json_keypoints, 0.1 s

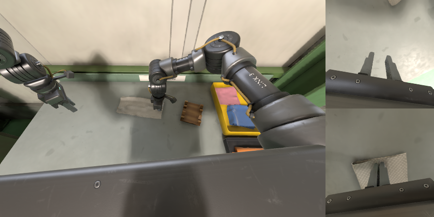R 486 -17 15, 1 0 -100, -98 22 -1, 2. L 428 386 182, 0 0 -100, -84 -54 0, 29. Base. Head -5 58. Camera 119 -6 603, 53 -5 -85, -9 -100 0
{"right": {"points": [485.2, -17.3, 134.5, 496.8, -19.5, 14.6, 475.0, -14.7, 14.5]}, "left": {"points": [428.4, 386.5, 302.1, 407.6, 372.7, 182.2, 448.8, 399.1, 182.0]}, "base": [0.0, 0.0, 0.000], "head": [-0.089, 1.012]}

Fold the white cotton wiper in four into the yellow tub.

{"right": {"points": [485.4, -18.1, 132.4, 503.7, -21.9, 12.3, 466.4, -13.8, 12.4]}, "left": {"points": [428.5, 386.4, 301.9, 407.7, 372.7, 182.0, 449.0, 399.1, 181.8]}, "head": [-0.090, 1.011]}
